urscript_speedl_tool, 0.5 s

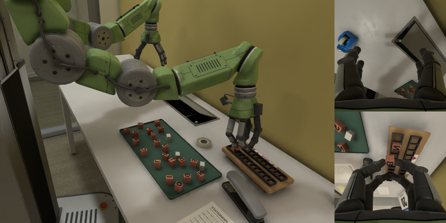R 257 410 571, 13 97 -20, 82 1 57, 16, tips 18 -16 146, 18 16 146, -18 7 143, -18 -8 144. L -66 342 1150, 0 100 0, 95 0 -31, 126, tips 18 74 147, 18 -74 147, -18 -74 147, -18 74 147. Base. Camera 504, 3 48 88, 100 -6 0

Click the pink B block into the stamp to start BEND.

speedl(in_tool([-0.019, 0.014, 0.010, 0.06, 0.00, 0.24]), a=5) # right
rq_move(253) # right
set_thumb([0.000, 0.000, 0.000]) # right
set_index([0.000, 0.000, 0.000]) # right
set_middle([0.000, 0.000, 0.000]) # right
set_ring([0.000, 0.000, 0.000]) # right
speedl(in_tool([0.000, 0.000, 0.000, 0.00, 0.00, 0.00]), a=5) # left
rq_move(0) # left
set_thumb([0.000, 0.000, 0.000]) # left
set_index([0.000, 0.000, 0.000]) # left
set_middle([0.000, 0.000, 0.000]) # left
set_ring([0.000, 0.000, 0.000]) # left
set_base([0.000, 0.000, 0.000])
